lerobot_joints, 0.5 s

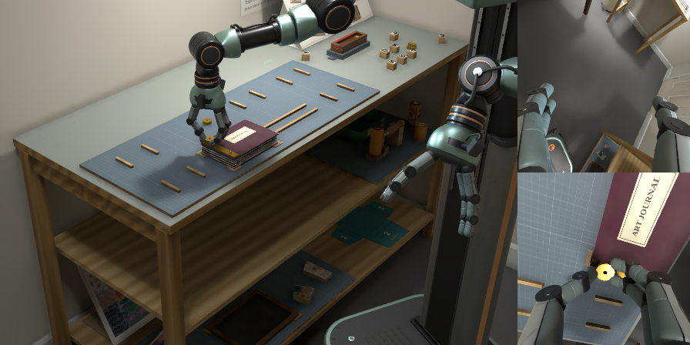R joints 14 11 68 11 -83 -139, 488 -329 61, 0 0 -100, -70 71 0, 14, tips 0 -16 145, 12 17 146, -12 14 146. L joints -40 70 138 7 -70 -143, 380 409 282, 55 31 -77, 80 -44 40, 126, tips 0 75 145, 12 -74 147, -12 -74 147. Torso joints 930. Base. Camera 1074 1240 1008, -36 -77 -53, -91 41 1
{"right_j1.pos": 14.4, "right_j2.pos": 11.5, "right_j3.pos": 68.3, "right_j4.pos": 11.4, "right_j5.pos": -83.1, "right_j6.pos": -138.9, "right_grip.pos": 11, "right_thumb_x.pos": 0.0, "right_thumb_y.pos": -15.8, "right_thumb_z.pos": 145.2, "right_index_x.pos": 11.5, "right_index_y.pos": 16.8, "right_index_z.pos": 146.3, "right_middle_x.pos": -11.5, "right_middle_y.pos": 14.2, "right_middle_z.pos": 146.3, "left_j1.pos": -40.2, "left_j2.pos": 70.4, "left_j3.pos": 138.3, "left_j4.pos": 7.0, "left_j5.pos": -70.2, "left_j6.pos": -143.1, "left_grip.pos": 100, "left_thumb_x.pos": 0.0, "left_thumb_y.pos": 75.1, "left_thumb_z.pos": 145.4, "left_index_x.pos": 11.5, "left_index_y.pos": -74.1, "left_index_z.pos": 146.5, "left_middle_x.pos": -11.5, "left_middle_y.pos": -74.1, "left_middle_z.pos": 146.5, "t1.pos": 930.3, "forward.pos": 0.0, "left.pos": 0.0, "turn_left.pos": 0.0}

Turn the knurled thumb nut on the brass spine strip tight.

{"right_j1.pos": 13.9, "right_j2.pos": 11.6, "right_j3.pos": 68.9, "right_j4.pos": 11.4, "right_j5.pos": -83.2, "right_j6.pos": -70.0, "right_grip.pos": 0, "right_thumb_x.pos": 0.0, "right_thumb_y.pos": 7.2, "right_thumb_z.pos": 134.2, "right_index_x.pos": 11.5, "right_index_y.pos": -2.2, "right_index_z.pos": 138.3, "right_middle_x.pos": -11.5, "right_middle_y.pos": -1.8, "right_middle_z.pos": 139.3, "left_j1.pos": -40.4, "left_j2.pos": 70.8, "left_j3.pos": 138.3, "left_j4.pos": 7.0, "left_j5.pos": -70.1, "left_j6.pos": -142.7, "left_grip.pos": 100, "left_thumb_x.pos": 0.0, "left_thumb_y.pos": 75.2, "left_thumb_z.pos": 145.4, "left_index_x.pos": 11.5, "left_index_y.pos": -74.1, "left_index_z.pos": 146.5, "left_middle_x.pos": -11.5, "left_middle_y.pos": -74.1, "left_middle_z.pos": 146.5, "t1.pos": 930.4, "forward.pos": 0.0, "left.pos": 0.0, "turn_left.pos": 0.0}
